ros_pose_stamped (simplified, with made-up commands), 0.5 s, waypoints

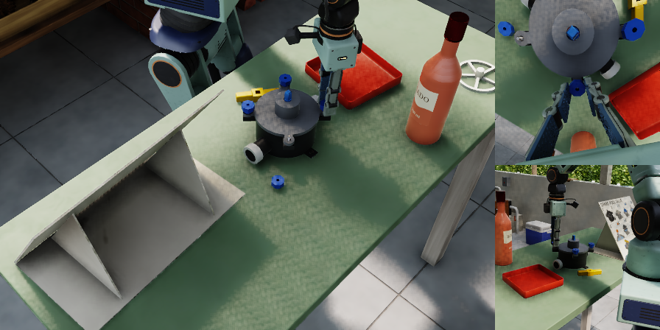R 415 -301 106, 1 -1 -100, -55 84 -1, 27. Camera 590 -1219 992, -23 60 -77, 93 36 0
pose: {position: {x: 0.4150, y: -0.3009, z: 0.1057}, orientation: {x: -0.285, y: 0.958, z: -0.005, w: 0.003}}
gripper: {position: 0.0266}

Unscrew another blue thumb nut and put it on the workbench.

pose: {position: {x: 0.4158, y: -0.3004, z: 0.1058}, orientation: {x: -0.720, y: 0.694, z: -0.005, w: 0.003}}
gripper: {position: 0.0191}
